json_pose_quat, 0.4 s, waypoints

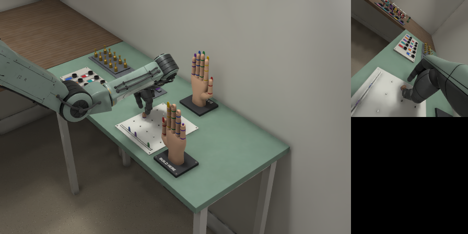R 625 265 45, 0 0 -100, -17 99 0, 14, tips 20 32 149, 20 79 150, 8 52 90, -13 49 80. Base. Camera 159 -1067 1066, 32 73 -60, 91 -41 0
{"arm": {"position": [0.625, 0.265, 0.045], "rotation": [0.001, -0.085, 0.996, 0.000], "gripper": 0.014, "thumb": [0.020, 0.032, 0.149], "index": [0.020, 0.079, 0.150], "middle": [0.008, 0.052, 0.090], "ring": [-0.013, 0.049, 0.080]}, "base": [0.000, 0.000, 0.000]}

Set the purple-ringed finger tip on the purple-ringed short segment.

{"arm": {"position": [0.626, 0.265, 0.018], "rotation": [0.000, -0.084, 0.996, 0.000], "thumb": [0.020, 0.033, 0.149], "index": [0.021, 0.079, 0.151], "middle": [0.008, 0.053, 0.090]}}
